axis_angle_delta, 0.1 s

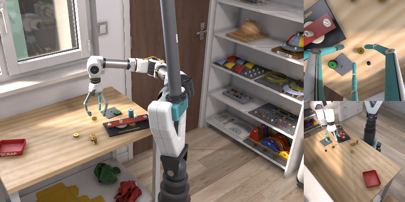R 586 -255 837, 0 -1 -100, 99 -16 0, 77, tips 0 -45 199, 39 22 199, -39 22 199. Base. Camera -387 1154 1854, 36 -80 -49, -91 -41 1

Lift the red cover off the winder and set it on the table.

position: -3.1 -0.4 1.6; rotation: 0.00 0.00 -1.00 33.5; gripper: 7.8; thumb: 0.0 0.0 0.0; index: 0.1 0.0 0.0; middle: -0.1 0.1 0.0
base: 0.0 0.0 0.0
